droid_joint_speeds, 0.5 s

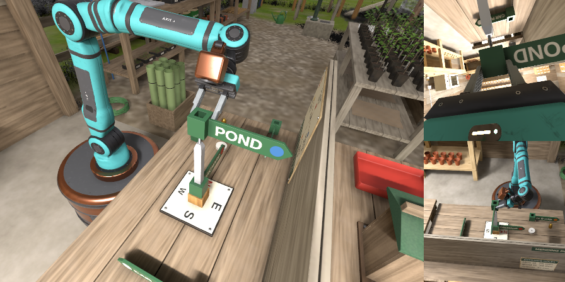R joints -22 4 90 -55 92 96, 703 62 385, 23 -79 -57, 96 28 0, 50. Camera 1012 -281 712, -46 57 -68, 75 66 5

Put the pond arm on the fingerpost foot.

[0.01, -0.01, 0.12, 0.00, -0.10, 0.09, 0.64]
